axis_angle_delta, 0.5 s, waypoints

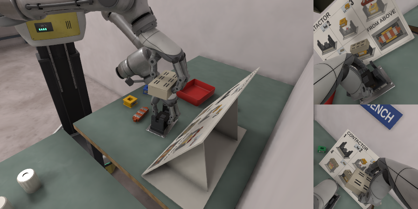R 777 181 251, 0 0 -100, 88 48 0, 51, tips 13 16 134, 25 83 135, 7 83 135, -11 84 131. L 707 232 42, 0 0 -100, -89 -45 0, 42, tips 14 -20 134, 26 -79 135, 7 -79 135, -11 -45 61. Camera 1140 -105 515, -66 46 -60, 55 84 4

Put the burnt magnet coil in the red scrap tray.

right position: 0.0 0.0 0.0; gripper: 3.6; thumb: 0.2 3.9 -1.1; index: -0.1 -1.9 -0.4; middle: 0.0 -1.3 -0.4; ring: 0.0 -0.6 -0.1
left position: -0.2 0.4 4.7; rotation: -0.04 0.02 1.00 1.5; gripper: 2.7; thumb: 0.2 -2.9 -0.7; index: -0.2 1.4 -0.3; middle: -0.1 1.3 -0.4; ring: 0.0 -0.2 -0.1
